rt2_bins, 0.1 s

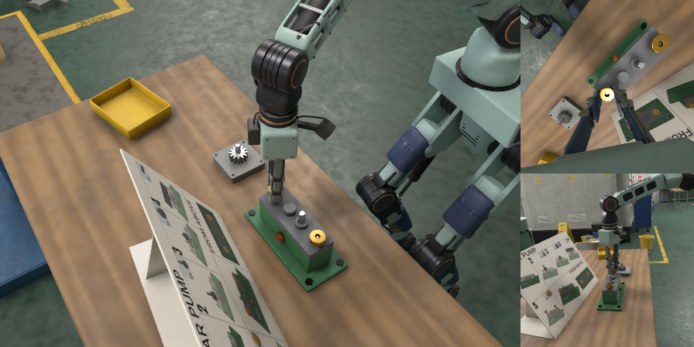R 630 72 107, 1 -1 -100, 40 92 -1, 28. Camera 926 619 840, -29 -60 -75, -89 45 -1

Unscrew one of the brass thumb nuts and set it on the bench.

0 128 128 129 129 127 128 255
